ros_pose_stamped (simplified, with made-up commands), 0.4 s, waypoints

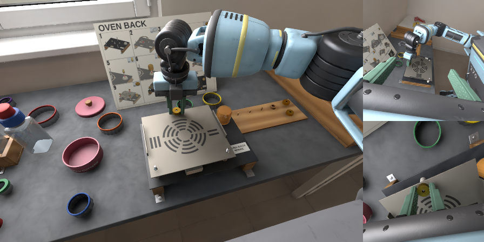R 568 -99 907, 0 0 -100, -20 -98 0, 25. L 499 209 1220, 0 -95 -33, -100 0 0, 110. Base. Head -14 49. Camera 198 -19 1283, 64 -16 -75, -25 -97 0
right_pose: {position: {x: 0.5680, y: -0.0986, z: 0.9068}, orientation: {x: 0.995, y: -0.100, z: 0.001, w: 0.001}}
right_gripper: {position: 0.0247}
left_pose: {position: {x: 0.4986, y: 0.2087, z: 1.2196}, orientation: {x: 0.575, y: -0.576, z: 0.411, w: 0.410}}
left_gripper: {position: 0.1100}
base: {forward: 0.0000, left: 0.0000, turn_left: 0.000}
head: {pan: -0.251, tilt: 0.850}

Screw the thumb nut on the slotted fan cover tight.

right_pose: {position: {x: 0.5675, y: -0.0989, z: 0.9068}, orientation: {x: 0.857, y: -0.515, z: -0.002, w: 0.000}}
right_gripper: {position: 0.0000}
left_pose: {position: {x: 0.4989, y: 0.2086, z: 1.2201}, orientation: {x: 0.572, y: -0.579, z: 0.409, w: 0.412}}
base: {forward: 0.0000, left: -0.0002, turn_left: 0.000}
